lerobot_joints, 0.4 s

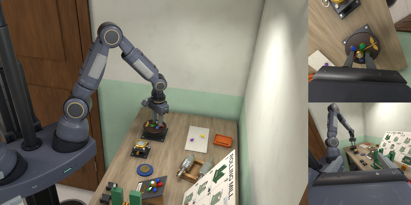R joints 42 23 18 105 48 93 49, 381 -184 277, -7 100 -7, 100 7 -1, 110. L joints 50 11 -15 109 -9 42 -153, 212 541 76, 0 0 -100, -100 7 0, 34. Torso joints 537. Camera 1036 -245 876, -63 58 -52, 67 74 2
{"right_j1.pos": 41.7, "right_j2.pos": 23.5, "right_j3.pos": 18.0, "right_j4.pos": 104.9, "right_j5.pos": 47.9, "right_j6.pos": 93.0, "right_j7.pos": 49.1, "right_grip.pos": 100, "left_j1.pos": 50.3, "left_j2.pos": 11.2, "left_j3.pos": -14.6, "left_j4.pos": 109.5, "left_j5.pos": -8.7, "left_j6.pos": 41.9, "left_j7.pos": -152.6, "left_grip.pos": 30, "t1.pos": 536.6}

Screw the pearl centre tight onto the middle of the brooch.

{"right_j1.pos": 41.7, "right_j2.pos": 23.4, "right_j3.pos": 18.0, "right_j4.pos": 104.9, "right_j5.pos": 47.9, "right_j6.pos": 93.0, "right_j7.pos": 49.1, "right_grip.pos": 100, "left_j1.pos": 48.3, "left_j2.pos": 4.8, "left_j3.pos": -14.8, "left_j4.pos": 110.8, "left_j5.pos": -10.9, "left_j6.pos": 44.6, "left_j7.pos": -147.1, "left_grip.pos": 37, "t1.pos": 536.6}
